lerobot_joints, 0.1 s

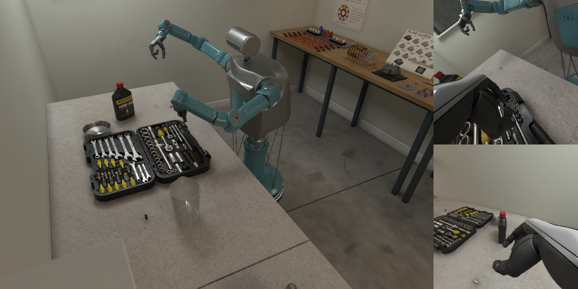R joints 143 76 -100 81 125 -77 19, 520 -393 1141, -5 62 -79, 100 8 0, 21, tips 15 22 124, 15 72 125, 6 44 74. L joints 89 23 -47 69 99 -100 -45, 561 116 964, -15 -2 -99, 6 100 -3, 1, tips 18 -34 106, 19 -56 108, 6 -45 64. Torso joints 191. Base. Camera 1024 1474 1807, -36 -74 -57, -90 43 1
{"right_j1.pos": 143.0, "right_j2.pos": 76.4, "right_j3.pos": -99.9, "right_j4.pos": 81.2, "right_j5.pos": 125.0, "right_j6.pos": -77.3, "right_j7.pos": 18.5, "right_grip.pos": 21, "right_thumb_x.pos": 15.2, "right_thumb_y.pos": 22.0, "right_thumb_z.pos": 124.0, "right_index_x.pos": 15.0, "right_index_y.pos": 71.6, "right_index_z.pos": 125.3, "right_middle_x.pos": 6.5, "right_middle_y.pos": 43.7, "right_middle_z.pos": 73.7, "left_j1.pos": 89.0, "left_j2.pos": 23.4, "left_j3.pos": -47.0, "left_j4.pos": 69.1, "left_j5.pos": 98.8, "left_j6.pos": -100.0, "left_j7.pos": -44.8, "left_grip.pos": 1, "left_thumb_x.pos": 18.2, "left_thumb_y.pos": -34.0, "left_thumb_z.pos": 106.3, "left_index_x.pos": 18.9, "left_index_y.pos": -55.9, "left_index_z.pos": 108.4, "left_middle_x.pos": 6.4, "left_middle_y.pos": -44.6, "left_middle_z.pos": 64.4, "t1.pos": 191.1, "forward.pos": 0.0, "left.pos": 0.0, "turn_left.pos": 0.0}

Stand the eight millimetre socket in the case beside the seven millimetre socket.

{"right_j1.pos": 142.8, "right_j2.pos": 76.5, "right_j3.pos": -100.0, "right_j4.pos": 81.3, "right_j5.pos": 125.1, "right_j6.pos": -77.2, "right_j7.pos": 18.4, "right_grip.pos": 21, "right_thumb_x.pos": 15.5, "right_thumb_y.pos": 22.2, "right_thumb_z.pos": 124.0, "right_index_x.pos": 15.5, "right_index_y.pos": 70.9, "right_index_z.pos": 125.3, "right_middle_x.pos": 6.5, "right_middle_y.pos": 43.8, "right_middle_z.pos": 74.0, "left_j1.pos": 92.6, "left_j2.pos": 12.5, "left_j3.pos": -50.6, "left_j4.pos": 54.8, "left_j5.pos": 99.0, "left_j6.pos": -101.0, "left_j7.pos": -51.5, "left_grip.pos": 0, "left_thumb_x.pos": 18.5, "left_thumb_y.pos": -37.6, "left_thumb_z.pos": 104.7, "left_index_x.pos": 19.5, "left_index_y.pos": -52.5, "left_index_z.pos": 106.3, "left_middle_x.pos": 6.5, "left_middle_y.pos": -44.6, "left_middle_z.pos": 64.3, "t1.pos": 192.0, "forward.pos": 0.1, "left.pos": 0.2, "turn_left.pos": 0.0}
